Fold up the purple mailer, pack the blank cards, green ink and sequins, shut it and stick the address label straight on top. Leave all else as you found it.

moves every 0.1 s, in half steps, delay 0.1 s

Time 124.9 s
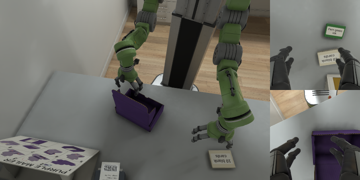C555 R485685384500600499584499446089t519447647i518552647m482552647r482448647e511638455 L578690313500600502598500482126t518573646i518427646m482427646r482573646e594636388

R469504546499500494500t500493500i500507500m500507500r500493500 L569510426496474499500i500498500
R469504546499500494500t500498500i500502500m500502500r500498500 L558508438497478500500
R470506548498500496500t500493500i500507500m500507500r500493500 L531502468497488500500
R470504548498500496500t500498500i500502500m500502500r500498500
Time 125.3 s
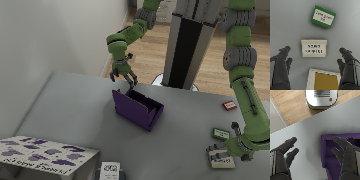C555 R479686394504600497584495446100t519442647i518558647m482558647r482442647e510639463 L592693298500600502600500499126t518575645i518424646m482425646r482575646e599629375

R471504550496500495500t500493500i500507500m500507500r500493500
R469504552496500495500t500498500i500503500m500503500r500497500 L498496503
R469504549498500496500t500493500i500507500m500507500r500493500 L499498502498500499500
R471504546499500494500t500498500i500503500m500502500r500498500
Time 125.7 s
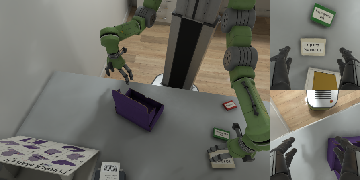C555 R471687406509599494584490447114t519435647i518565647m482565647r482435647e510641471 L592693298500600501600500500126t518575645i518424646m482425646r482575646e599629375

R471506546498500493500t500493500i500507500m500507500r500493500
R475504541t500492499i500508499m500509499r500492499
R488502523i500507499
R497500508500500500500
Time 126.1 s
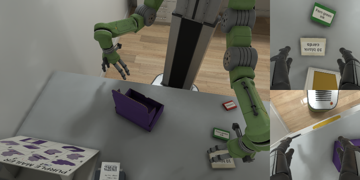C555 R466688413512599493584486447126t519426646i518573646m482574646r482427647e510641474 L592693298500600501600500500126t518575645i518424646m482425646r482575646e599629375

hold
hold
hold
hold
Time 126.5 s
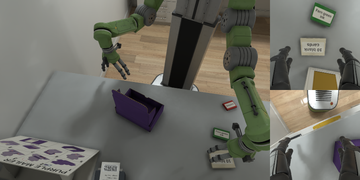C555 R466688413512599493584486447126t519425646i518576646m482576646r482425646e510641474 L592693298500600501600500500126t518575645i518424646m482425646r482575646e599629375

R499498504
R498498506
hold
hold
L495518506t500497501i500503500r500500501
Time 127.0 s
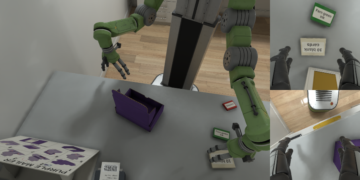C555 R466688414512599493584486447126t519425646i518576646m482576646r482425646e510641474 L592693298500600501600500500126t518575645i518424646m482425646r482575646e599629375

L491538509t500494501i500506501m500503501r500496501
L491544509i500504501r500495501
L494540505497498500500t500495500i500505500m500506501r500494500
L496540505m500506500r500496500
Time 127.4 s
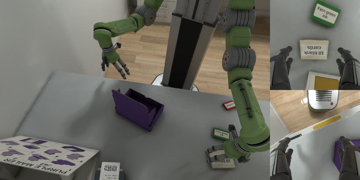C555 R466688414512599493584486447126t519425646i518576646m482576646r482425646e510641474 L590700299500600501600500500125t518570646i518429647m482427646r482572647e599631375

L498540503t500500501i500501500m500501500r500499500
L499522502t500496502i500506502m500506502r500493502
L500506503t501500500i500501500m500501500r500499500
Lt500498500i500506501m500507501r500495501
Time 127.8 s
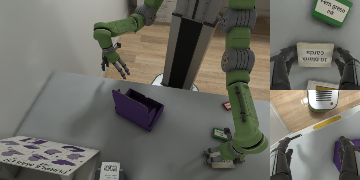C555 R466688414512599493584486447126t519425646i518576646m482576646r482425646e510641474 L590708299500600500600500501118t518567647i518433647m482432647r482567647e598632375

Lt500493501i500512502m500513502r500488502
Lt500497499i500501499m500502499r500498499
Lt500498500i500503500m500503500r500497500
Lt500503499i500494498m500495498r500505498
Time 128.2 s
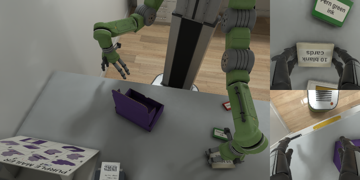C555 R466688414512599493584486447126t519425646i518576646m482576646r482425646e510641474 L590708299500600500600500501103t518561648i518442649m482442649r482558649e598632375

Lt500498500i500503500m500504500r500497500
Lt500498499i500499499m500499499r500501499
Lt500495500i500503500m500503500r500497500
Lt500490501i500511501m500511501r500489501
Lt500498500i500501499m500501499r500499499
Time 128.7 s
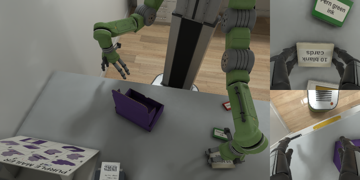C555 R466688414512599493584486447126t519425646i518576646m482576646r482425646e510641474 L590708299500600500600500501098t518557647i518443648m482443647r482557648e598632375

Li500499500m500500499r500501500
Lt500496501i500507501m500508501r500492501
Lt500488501i500517501m500518501r500482501
Lt500486501i500521501m500521501r500479501
hold
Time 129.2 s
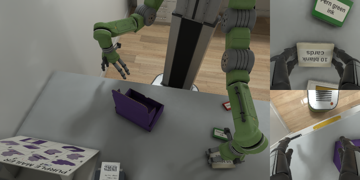C555 R466688414512599493584486447126t519425646i518576646m482576646r482425646e510641474 L590708299500600500600500501094t518556647i518445648m482445647r482555648e598632375

Li500519500
hold
Lr500480500
hold
L500494503
L500476503
L500456503
L500446503
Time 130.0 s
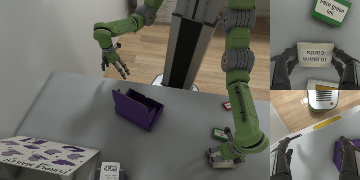C555 R466688413512599493584486447126t519425646i518576646m482576646r482425646e510641474 L590704299500600500600500501093t518555647i518446648m482446647r482555648e599632376

L500448503
L500468503
hold
hold
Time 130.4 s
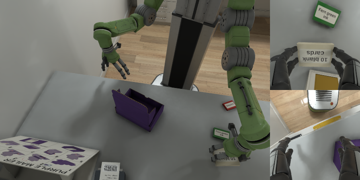C555 R466688414512599493584486447126t519425646i518576646m482576646r482425646e510641474 L590696299500600500600500501093t518555647i518446648m482446647r482555648e599631376

hold
L492458511500504500500
L479422525500508500500
L457438548500516500500e484508533
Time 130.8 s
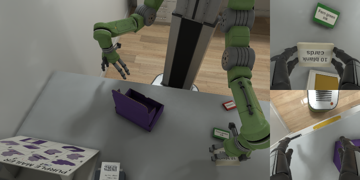C555 R466688413512599493584486447126t519425646i518576646m482576646r482425646e510641474 L589690300500600499600500499093t518555647i518446648m482446647r482555648e598630378

L439474570503524500500e477524548
L431492578503526500500
L429498580502528501500
L429502580502528501500
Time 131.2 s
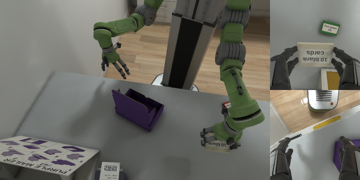C555 R466688414512599493584486447126t519425646i518576646m482576646r482425646e510641474 L578684313500600499599500484093t518555647i518446648m482446647r482555648e594634387

L429500580503528500500
L431498581503528500500
L429500580502526501500
L429500577502524501500
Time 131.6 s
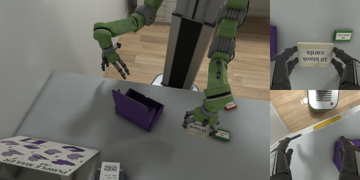C555 R466688414512599493584486447126t519425646i518576646m482576646r482425646e510641474 L562685330501600500593499463093t518555647i518446648m482446647r482555648e591638400

L427500576502522501500
L422500572502518501500
L419500567502512501500e477502521
L415500562e473500513
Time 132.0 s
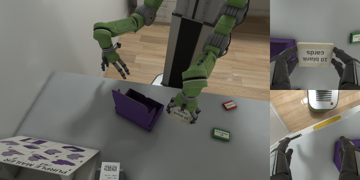C555 R466688414512599493584486447126t519425646i518576646m482576646r482425646e510641474 L546685345500600499586499449093t518555647i518446648m482446647r482555648e587639408

L413498558e469494509
L414498556e465490507
L414500556e462490504
L412500552e456490503
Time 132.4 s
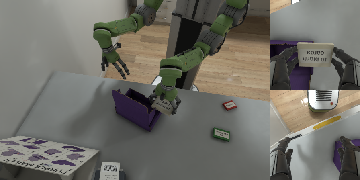C555 R466688414512599493584486447126t519425646i518576646m482576646r482425646e510641474 L527685358501600499585499447093t518555647i518446648m482446647r482555648e580638411

Re498500499 L412504542e449490495
L415522512
L424542482
L454568479
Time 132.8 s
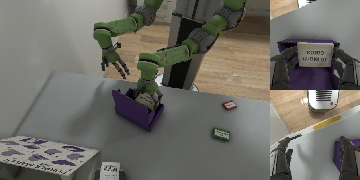C555 R466688414512599493584486447126t519425646i518576646m482576646r482425646e510641474 L505689365501600500585499447093t518555647i518446648m482446647r482555648e565635408

L484586491
L501572498
L506544499
L506520499
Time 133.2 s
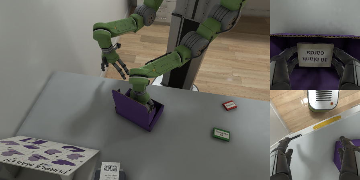C555 R466688414512599493584486447126t519425646i518576646m482576646r482425646e510641474 L500703363501600501585499447093t518555647i518446648m482446647r482555648e563637406

L504506501
hold
hold
hold
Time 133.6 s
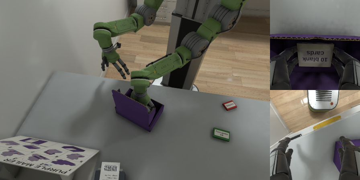C555 R466688414512599493584486447126t519425646i518576646m482576646r482425646e510641474 L501706363500600500585500447093t518555647i518446648m482446647r482555648e564638407

hold
hold
L504498501
hold
L503498500
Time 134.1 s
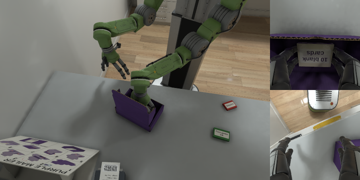C555 R466688414512599493584486447126t519425646i518576646m482576646r482425646e510641474 L501706363500600500585500447093t518555647i518446648m482446647r482555648e564639407

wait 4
Lt500494501i500509501m500510501r500490501
Lt500501500i500500501m500500501r500500501
Li500499500m500499500r500501500
Lt500501500i500499500m500499500r500501500
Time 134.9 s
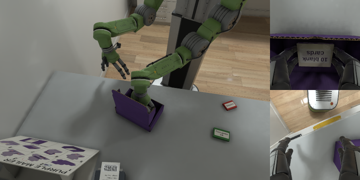C555 R466688414512599493584486447126t519425646i518576646m482576646r482425646e510641474 L501706363500600500585500447097t518557647i518444648m482444648r482557648e564639407

Lt500502500i500499500m500499500r500501500
Lt500502500i500498500m500498500r500502500
Lt500503500i500498500m500497500r500503500
Lt500503500m500498500r500502500
Lt500506499i500494499m500494499r500506499
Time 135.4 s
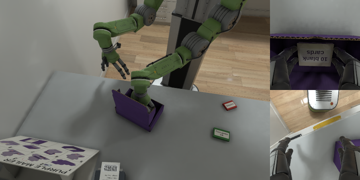C555 R466688414512599493584486447126t519425646i518576646m482576646r482425646e510641474 L501706363500600500585500447102t518560647i518442648m482441647r482560648e564639407

Lt500504499r500504499
Li500495499
Lr500502500
Lm500499500r500501500
hold
L502474501t500498500i500501500m500501500r500498500
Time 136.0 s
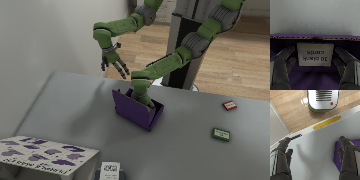C555 R466688414512599493584486447126t519425646i518576646m482576646r482425646e510641474 L501706363500600500585500447113t518565646i518436647m482436647r482565647e564639407

L502430501
L514410508t500501500i500499500m500499500r500500499
L535416520t500501500i500499500m500499500r500501500
L561438518
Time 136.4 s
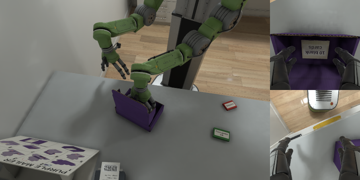C555 R466688414512599493584486447126t519425646i518576646m482576646r482425646e510641474 L502694363499600499585500447111t518564646i518436647m482436647r482563647e566636408

L583462501r500501500
L594484480
L594496457
L592500446
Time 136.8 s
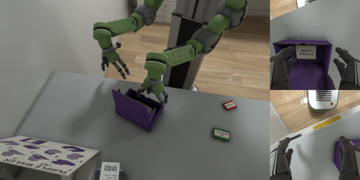C555 R466688414512599493584486447126t519425646i518576646m482576646r482425646e509641474 L520685362499600499585500447113t518564646i518435647m482435647r482565647e579638412

L590500445
L592500446
L592500449
L593502451498496499500
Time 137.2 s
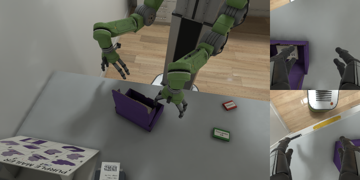C555 R466688414512599493584486447126t519425646i518576646m482576646r482425646e509641474 L537685351499600500585501447113t518564646i518435647m482435647r482565647e585639410

L595506455500492497500
L596510461500488497500
L598512465498486499500
L598512468498486499500
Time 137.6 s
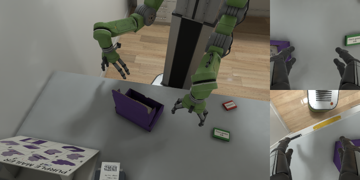C555 R466688414512599493584486447126t519425646i518576646m482576646r482425646e509641474 L558686341500600501588501452113t518564646i518435647m482435647r482565647e592640408

L598512468498484499500
L598512468498484499500
L598512468500484497500
L598514470500484497500t500498501i500502501m500503501r500497501
